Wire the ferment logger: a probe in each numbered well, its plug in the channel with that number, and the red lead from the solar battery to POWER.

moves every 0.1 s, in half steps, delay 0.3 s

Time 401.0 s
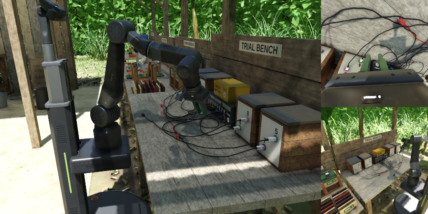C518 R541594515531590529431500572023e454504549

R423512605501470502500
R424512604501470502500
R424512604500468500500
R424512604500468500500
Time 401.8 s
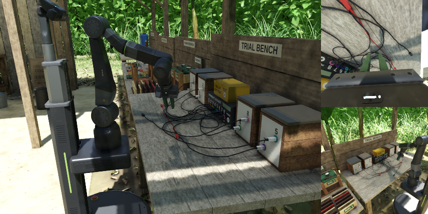C518 R505600563513591540405501530023e424498564

R424512604500468500500
R426512603502468499500
R427512601503470501500
R428514600501472502500
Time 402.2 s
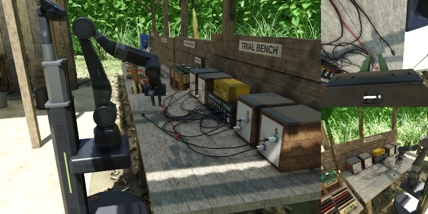C518 R488604585504591542400500508023e409499562

R439520586501476502500
R455530566501482502500
R473534541503488501500
R489530520
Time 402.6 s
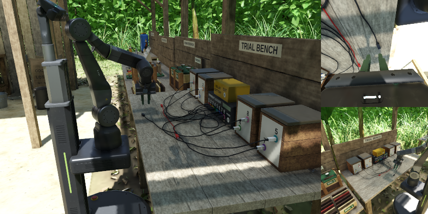C518 R472607606494591541401500486023e404501553

R498520508
R501508502500500500500
hold
hold
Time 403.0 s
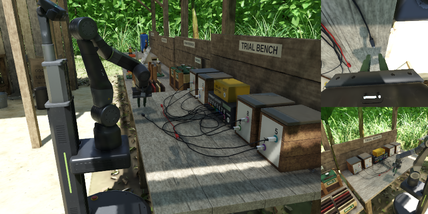C518 R467614613491591541402500478023e410500553

hold
hold
hold
R502500499
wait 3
R502504499500498500500
R502508496500494500500
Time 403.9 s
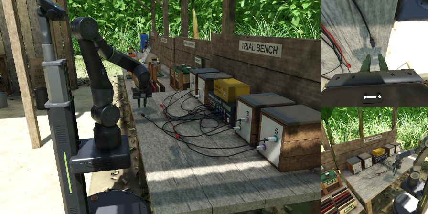C518 R467614613491591541402500478023e411500554

R505512493500488500500
R506516490500484500500
R506526487500482500500
R505534488500482500500
R503534494
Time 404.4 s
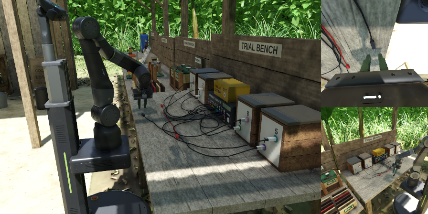C518 R467616613489591541404500474023e413499556

R502530496498496501500
R501522497
R499514498
hold
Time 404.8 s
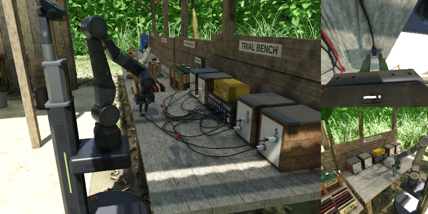C518 R468622610484590540407500463023e421498563

hold
R500500500500500500477
hold
hold
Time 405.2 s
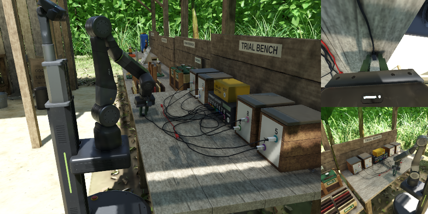C518 R468626610484591539407500462023e425498566

hold
hold
hold
hold
hold
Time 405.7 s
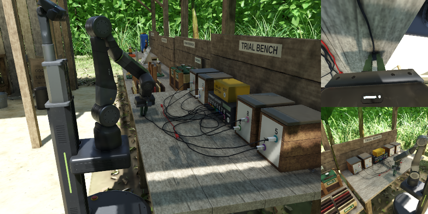C518 R468626610484591539407500462012e425498566

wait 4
R501488497
R501474495
R505452488502502499500
R514436485500508500500
R543432479500526500500
R576440476500544500500
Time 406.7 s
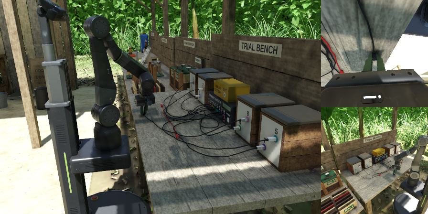C518 R469623610484591539407500462012e422498564

R598458478500556500500
R605478481500562500500
R606488480500564500500
R608492479500564500500
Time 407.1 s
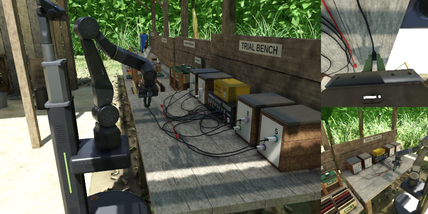C518 R478609605492590542402500480012e412499558

R608496479499564498500
R608500479499564498500
R607504477499564498500
R606510475500566500500
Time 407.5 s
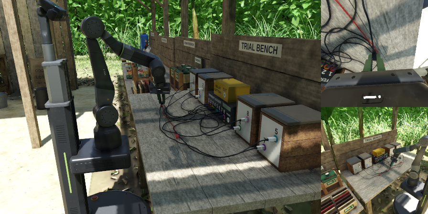C518 R501606601511591541404499527012e420499563

R604516476500566500500
R604518476499564498500
R604522479499562498500
R602524480499558498500
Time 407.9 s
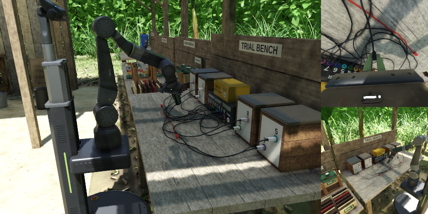C518 R524606596528591531428499569012e432499568

R593524485501548497500
R581524492501534497500
R564524499499520498500
R551522505499508498500
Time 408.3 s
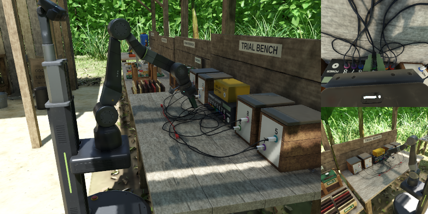C518 R547611591539591514466500594012e450502574

R542516505
R538512506
R528508504
R520502502
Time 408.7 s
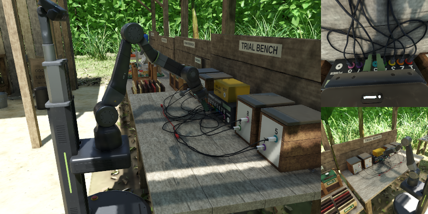C518 R562616590542591507483500599012e464507578

R513498502
R511498503
R510500501
hold
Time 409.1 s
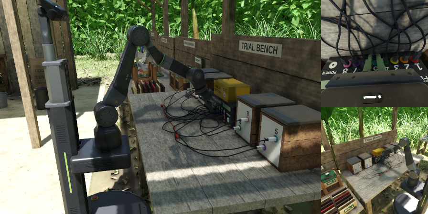C518 R569618591542591507483500599012e470510580

hold
hold
R513500502501502497500
R521500504
